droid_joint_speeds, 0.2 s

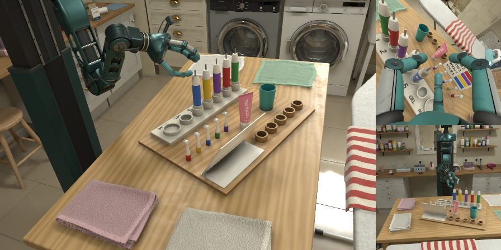R joints 23 8 136 66 -101 70, 512 -2 228, 88 14 -45, 20 -98 7, 49, tips 0 -33 153, 28 16 153, -28 16 152. Torso joints 692. Base. Camera 840 -862 635, -32 75 -58, 94 34 -8

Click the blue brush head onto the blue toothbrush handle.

[0.00, 0.02, 0.00, 0.00, -0.01, 0.02, 0.67, 0.000, 0.000, 0.000, 0.000, 0.000, 0.000, 0.000, 0.000, 0.000, 0.000, 0.000, 0.000, 0.00]
